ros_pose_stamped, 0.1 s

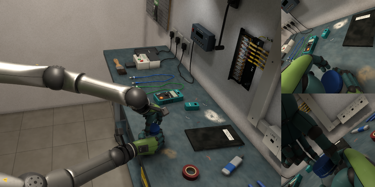R 768 137 57, 45 88 -15, 89 -43 13, 32, tips 14 16 123, 21 67 124, 4 61 124, -13 67 121, -28 88 110. L 753 111 103, 1 -1 -100, -66 -75 0, 68, tips 15 -5 124, 23 -88 125, 6 -88 125, -10 -41 66, -22 -39 60. Camera 554 -651 784, 16 82 -55, 99 -17 3
right_pose: {position: {x: 0.7679, y: 0.1372, z: 0.0575}, orientation: {x: -0.620, y: -0.439, z: -0.576, w: 0.303}}
right_gripper: {position: 0.0324}
right_thumb: {thumb_x: 0.0143, thumb_y: 0.0164, thumb_z: 0.1227}
right_index: {index_x: 0.0215, index_y: 0.0669, index_z: 0.1238}
right_middle: {middle_x: 0.0041, middle_y: 0.0607, middle_z: 0.1245}
right_ring: {ring_x: -0.0126, ring_y: 0.0665, ring_z: 0.1208}
right_little: {little_x: -0.0276, little_y: 0.0879, little_z: 0.1096}
left_pose: {position: {x: 0.7535, y: 0.1111, z: 0.1028}, orientation: {x: 0.936, y: -0.352, z: 0.006, w: 0.001}}
left_gripper: {position: 0.0683}
left_thumb: {thumb_x: 0.0153, thumb_y: -0.0049, thumb_z: 0.1244}
left_index: {index_x: 0.0234, index_y: -0.0880, index_z: 0.1251}
left_middle: {middle_x: 0.0063, middle_y: -0.0883, middle_z: 0.1251}
left_ring: {ring_x: -0.0099, ring_y: -0.0405, ring_z: 0.0659}
left_little: {little_x: -0.0216, little_y: -0.0389, little_z: 0.0597}

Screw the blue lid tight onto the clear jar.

right_pose: {position: {x: 0.7681, y: 0.1370, z: 0.0570}, orientation: {x: -0.620, y: -0.439, z: -0.576, w: 0.302}}
right_gripper: {position: 0.0177}
right_thumb: {thumb_x: 0.0153, thumb_y: 0.0494, thumb_z: 0.1156}
right_index: {index_x: 0.0204, index_y: 0.0491, index_z: 0.1189}
right_middle: {middle_x: 0.0042, middle_y: 0.0487, middle_z: 0.1193}
right_ring: {ring_x: -0.0117, ring_y: 0.0575, ring_z: 0.1178}
right_little: {little_x: -0.0277, little_y: 0.0890, little_z: 0.1096}
left_pose: {position: {x: 0.7528, y: 0.1113, z: 0.1020}, orientation: {x: 0.936, y: -0.351, z: 0.002, w: 0.002}}
left_gripper: {position: 0.0643}
left_thumb: {thumb_x: 0.0153, thumb_y: -0.0079, thumb_z: 0.1244}
left_index: {index_x: 0.0234, index_y: -0.0840, index_z: 0.1251}
left_middle: {middle_x: 0.0063, middle_y: -0.0853, middle_z: 0.1251}
left_ring: {ring_x: -0.0099, ring_y: -0.0405, ring_z: 0.0654}
left_little: {little_x: -0.0214, little_y: -0.0389, little_z: 0.0597}
